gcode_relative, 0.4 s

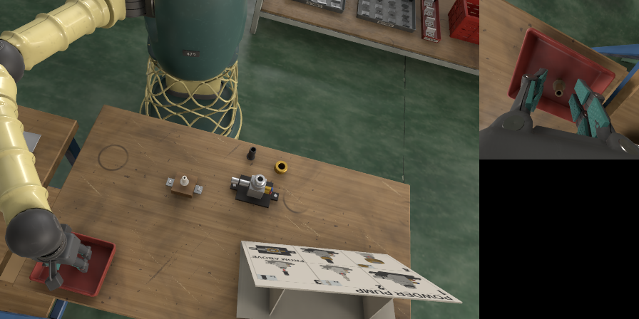R 948 -233 57, 0 1 -100, -5 -100 -1, 52. Base. Camera 1119 47 964, -45 12 -88, -1 99 14

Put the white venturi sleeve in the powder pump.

G91 G1 X-1.3 Y2.0 Z31.5 A0.1 B0.0 C1.0 S52.5
